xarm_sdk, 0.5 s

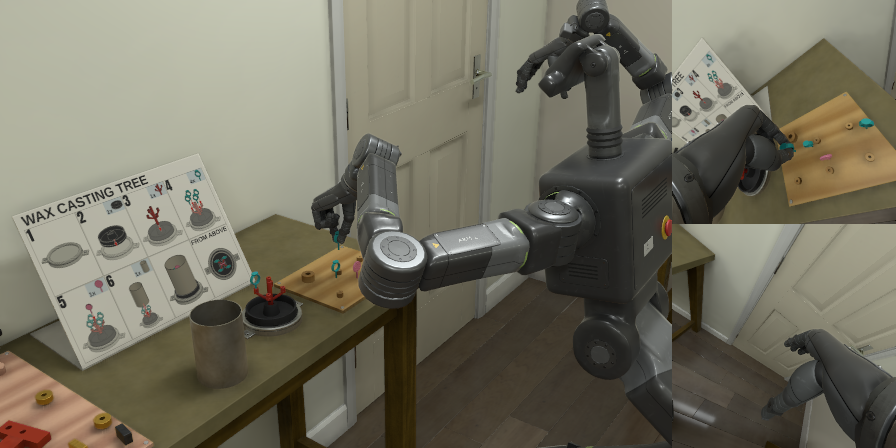R 345 -366 281, 0 0 -100, 100 0 0, 96, tips 15 -12 123, 21 106 124, 4 106 125, -13 107 122, -28 104 102. L 476 299 109, 0 0 -100, -100 -10 0, 0, tips 15 -39 124, 17 -52 126, 6 -43 71, -10 -41 62, -21 -39 57. Base. Camera -438 1416 787, 58 -70 -41, -78 -62 -4
right.set_servo_cartesian([345.4, -366.3, 281.0, -180.0, -0.1, 90.0])
right.set_gripper_position(850)
right.move_thumb(14.9, -12.0, 123.1)
right.move_index(21.1, 105.6, 124.2)
right.move_middle(3.9, 106.3, 125.3)
right.move_ring(-12.6, 106.7, 121.6)
right.move_little(-28.2, 104.3, 102.2)
left.set_servo_cartesian([475.6, 299.5, 108.6, 179.8, 0.2, -84.4])
left.set_gripper_position(0)
left.move_thumb(14.8, -38.9, 124.4)
left.move_index(16.5, -51.8, 125.7)
left.move_middle(5.9, -43.3, 70.5)
left.move_ring(-9.8, -40.6, 62.4)
left.move_little(-21.2, -39.5, 56.7)
base.move(0.0, 0.0, 0.0)

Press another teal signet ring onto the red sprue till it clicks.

right.set_servo_cartesian([345.3, -366.2, 281.0, -180.0, -0.1, 90.0])
left.set_servo_cartesian([503.3, 411.5, 111.6, 180.1, 0.3, -86.7])
left.move_thumb(15.6, -43.0, 123.4)
left.move_index(17.5, -48.0, 124.5)
left.move_middle(5.8, -43.2, 70.8)
left.move_ring(-9.9, -40.7, 62.2)
left.move_little(-21.0, -39.5, 56.6)
